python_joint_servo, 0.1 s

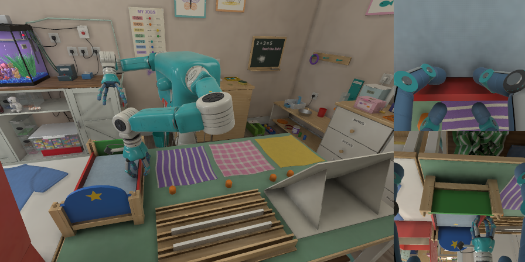R joints 75 39 -52 115 -95 74 141, 396 7 226, 7 55 -83, -62 67 40, 126, tips 0 -73 123, 72 0 123, 0 72 123, -72 0 123. L joints 44 87 -53 122 -94 79 -12, 352 396 70, -5 1 -100, 53 -85 -3, 41, tips 0 27 124, 27 0 124, 0 -28 124, -28 0 124. Torso joints 388. Base. Camera 386 953 546, -38 -78 -50, -91 42 3
right.servo_j([1.317, 0.674, -0.904, 2.002, -1.659, 1.295, 2.454])
right.gripper.move(0.126)
right.move_thumb(0.000, -0.073, 0.123)
right.move_index(0.072, 0.000, 0.123)
right.move_middle(0.000, 0.072, 0.123)
right.move_ring(-0.072, 0.000, 0.123)
left.servo_j([0.774, 1.519, -0.931, 2.125, -1.644, 1.386, -0.216])
left.gripper.move(0.041)
left.move_thumb(0.000, 0.027, 0.124)
left.move_index(0.027, 0.000, 0.124)
left.move_middle(0.000, -0.028, 0.124)
left.move_ring(-0.028, 0.000, 0.124)
torso.move(0.388)
base.move(0.000, 0.000, 0.000)

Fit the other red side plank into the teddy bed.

left.servo_j([0.800, 1.547, -0.906, 2.135, -1.596, 1.415, -0.215])
left.gripper.move(0.039)
left.move_thumb(0.000, 0.026, 0.123)
left.move_index(0.026, 0.000, 0.123)
left.move_middle(0.000, -0.025, 0.123)
left.move_ring(-0.026, 0.000, 0.123)
